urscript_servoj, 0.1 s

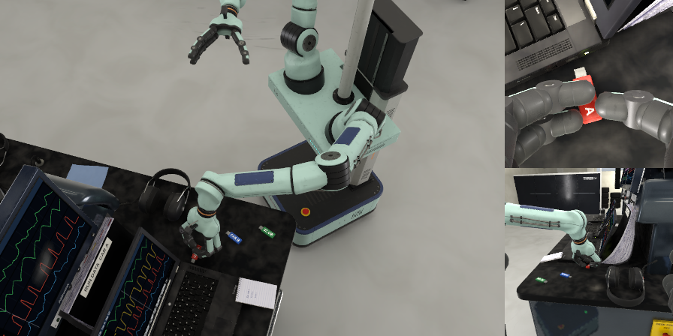R joints -7 -20 -11 139 71 55 -45, 455 -113 1313, 60 80 -7, 79 -60 -9, 152, tips 0 -92 177, 15 90 178, -15 90 178. L joints 28 49 50 77 123 -78 -8, 789 343 1006, 39 20 -90, 42 -91 -2, 5, tips 0 17 160, 15 -4 158, -15 -17 162. Torso joints 502. Camera 879 942 2546, -23 -44 -87, -88 47 -1
servoj([-0.1289, -0.3421, -0.1904, 2.4332, 1.2432, 0.9624, -0.7930]) # right
rq_move(0) # right
set_thumb([0.000, -0.092, 0.177]) # right
set_index([0.015, 0.090, 0.178]) # right
set_middle([-0.015, 0.090, 0.178]) # right
servoj([0.4902, 0.8520, 0.8668, 1.3459, 2.1388, -1.3672, -0.1373]) # left
rq_move(246) # left
set_thumb([0.000, 0.017, 0.160]) # left
set_index([0.015, -0.004, 0.158]) # left
set_middle([-0.015, -0.017, 0.162]) # left
set_torso([0.502])

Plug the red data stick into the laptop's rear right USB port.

servoj([0.4911, 0.8477, 0.8618, 1.3610, 2.1203, -1.3562, -0.1251]) # left
rq_move(255) # left
set_thumb([0.000, 0.010, 0.156]) # left
set_middle([-0.015, -0.005, 0.156]) # left
